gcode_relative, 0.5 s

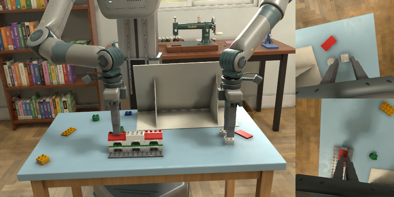R 566 47 82, -1 0 -100, -99 -15 1, 9. L 477 441 51, 0 0 -100, 99 12 0, 46. Base. Camera 1476 335 557, -92 -17 -36, -17 98 -5

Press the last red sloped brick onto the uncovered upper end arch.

T1 G91 G1 X0.0 Y-0.1 Z2.0 A0.0 B0.0 C0.0 S18.6
